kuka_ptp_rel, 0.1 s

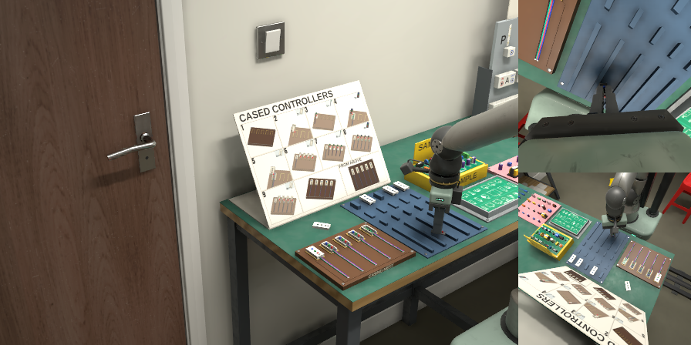R joints 24 -12 28 136 7 55 -37, 320 36 26, 0 0 -100, 59 -81 0, 4. Torso joints 283. Camera -548 1130 857, 74 -50 -45, -56 -83 -2

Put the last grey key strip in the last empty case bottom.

PTP_REL {A1 -0.09, A2 2.41, A3 3.00, A4 -2.58, A5 -0.91, A6 0.24, A7 8.06}
GRIP(0.4)
